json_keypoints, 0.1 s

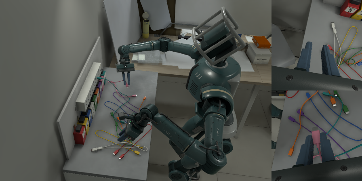R 521 -106 151, -18 58 -79, 96 29 -1, 15. L 462 409 261, 57 0 -82, 0 -100 0, 20. Base. Camera 313 1136 1175, 9 -75 -65, -99 -13 2
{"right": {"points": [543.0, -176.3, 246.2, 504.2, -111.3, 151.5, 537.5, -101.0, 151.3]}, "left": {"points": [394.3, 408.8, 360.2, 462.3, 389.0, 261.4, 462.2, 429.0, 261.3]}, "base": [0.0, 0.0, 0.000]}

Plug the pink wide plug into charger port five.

{"right": {"points": [538.4, -173.0, 258.0, 518.4, -100.7, 163.8, 538.2, -98.0, 163.7]}, "left": {"points": [394.3, 408.7, 360.4, 462.3, 389.0, 261.5, 462.2, 429.0, 261.5]}, "base": [0.1, 0.0, 0.000]}
